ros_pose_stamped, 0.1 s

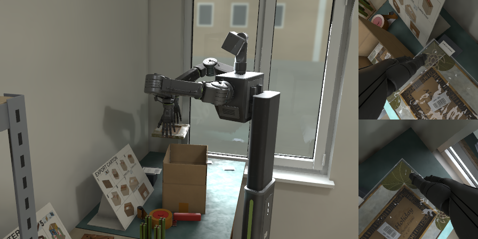R 474 27 1148, -27 56 -78, 30 -72 -62, 30, tips 58 74 73, 27 112 90, 5 120 94, -18 113 90, -39 96 78. L 428 126 1146, 25 -59 -77, 33 -70 64, 30, tips 58 -74 73, 28 -113 89, 5 -121 94, -18 -114 90, -39 -95 78. Base. Camera -697 1707 1714, 53 -80 -26, -83 -56 2
right_pose: {position: {x: 0.4742, y: 0.0269, z: 1.1476}, orientation: {x: -0.924, y: -0.193, z: 0.080, w: 0.320}}
right_gripper: {position: 0.0298}
right_thumb: {thumb_x: 0.0578, thumb_y: 0.0738, thumb_z: 0.0728}
right_index: {index_x: 0.0273, index_y: 0.1119, index_z: 0.0896}
right_middle: {middle_x: 0.0046, middle_y: 0.1204, middle_z: 0.0942}
right_ring: {ring_x: -0.0181, ring_y: 0.1129, ring_z: 0.0903}
right_little: {little_x: -0.0393, little_y: 0.0957, little_z: 0.0781}
left_pose: {position: {x: 0.4285, y: 0.1257, z: 1.1456}, orientation: {x: 0.919, y: 0.202, z: 0.061, w: 0.332}}
left_gripper: {position: 0.0305}
left_thumb: {thumb_x: 0.0575, thumb_y: -0.0738, thumb_z: 0.0729}
left_index: {index_x: 0.0276, index_y: -0.1132, index_z: 0.0887}
left_middle: {middle_x: 0.0050, middle_y: -0.1206, middle_z: 0.0945}
left_ring: {ring_x: -0.0179, ring_y: -0.1139, ring_z: 0.0898}
left_little: {little_x: -0.0392, little_y: -0.0952, little_z: 0.0780}
base: {forward: 0.0000, left: 0.0000, turn_left: 0.000}

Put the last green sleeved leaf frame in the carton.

right_pose: {position: {x: 0.4261, y: 0.0977, z: 1.1483}, orientation: {x: -0.917, y: -0.201, z: 0.089, w: 0.332}}
right_gripper: {position: 0.0148}
right_thumb: {thumb_x: 0.0575, thumb_y: 0.0734, thumb_z: 0.0724}
right_index: {index_x: 0.0265, index_y: 0.0994, index_z: 0.0976}
right_middle: {middle_x: 0.0047, middle_y: 0.1203, middle_z: 0.0939}
right_ring: {ring_x: -0.0181, ring_y: 0.1039, ring_z: 0.0963}
right_little: {little_x: -0.0392, little_y: 0.0956, little_z: 0.0782}
left_pose: {position: {x: 0.3839, y: 0.1863, z: 1.1460}, orientation: {x: 0.916, y: 0.210, z: 0.064, w: 0.336}}
left_gripper: {position: 0.0151}
left_thumb: {thumb_x: 0.0571, thumb_y: -0.0734, thumb_z: 0.0730}
left_index: {index_x: 0.0264, index_y: -0.1007, index_z: 0.0973}
left_middle: {middle_x: 0.0049, middle_y: -0.1205, middle_z: 0.0947}
left_ring: {ring_x: -0.0162, ring_y: -0.1023, ring_z: 0.0981}
left_little: {little_x: -0.0393, little_y: -0.0953, little_z: 0.0779}
base: {forward: -0.0001, left: 0.0000, turn_left: 0.000}
